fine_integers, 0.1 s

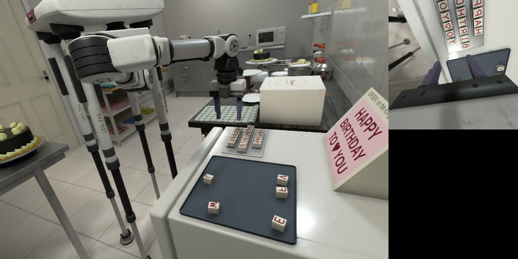R 585 121 140, -1 0 -100, 93 36 -1, 61. Base. Camera 989 -406 409, -68 60 -42, 70 70 -12
58501,12060,14016,-17747,-25867,132,6114,0,0,0

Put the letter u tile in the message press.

59791,8678,15116,-17766,-25880,204,6114,5,-1,0
